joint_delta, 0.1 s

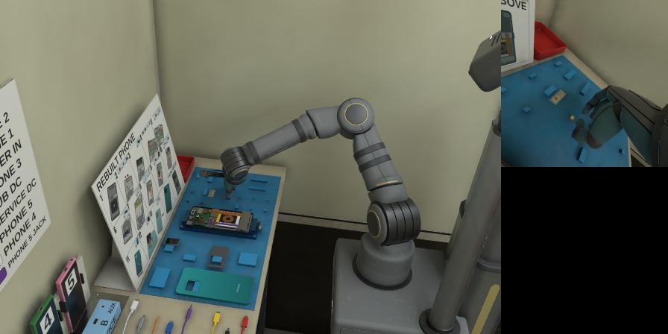R joints 65 48 72 105 94 -80 -53, 488 -174 17, 12 2 -99, -1 -100 -2, 5, tips 15 27 91, 15 52 92, 5 37 62. Torso joints 417. Base. Camera 265 979 928, 12 -81 -57, -99 -16 3

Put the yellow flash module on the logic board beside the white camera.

R499501497501499499506501t500500500i500500500m500500500 B500500500
